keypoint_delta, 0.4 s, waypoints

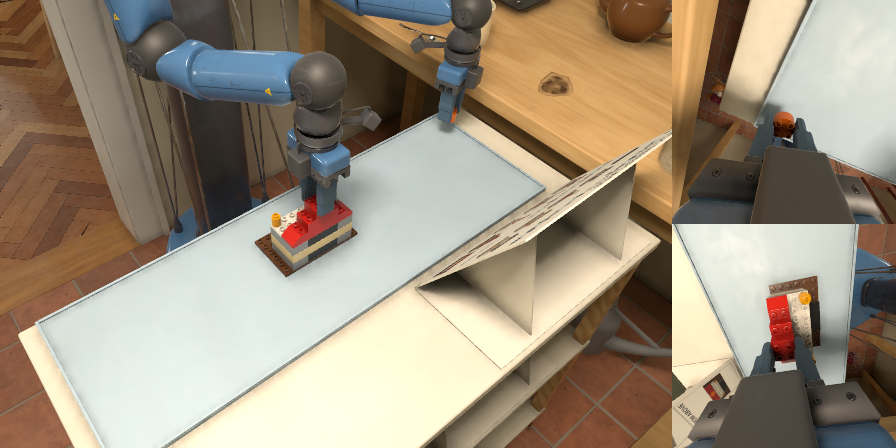R -12 670 663, 0 100 0, -63 0 78, 30. L 257 737 998, 0 100 0, -56 0 -83, 30. Base. Camera 804, 2 74 67, 100 -3 0

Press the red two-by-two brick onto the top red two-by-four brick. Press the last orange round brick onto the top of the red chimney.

R500500501509501489489500512 L501500499516501524483501476 B500500500
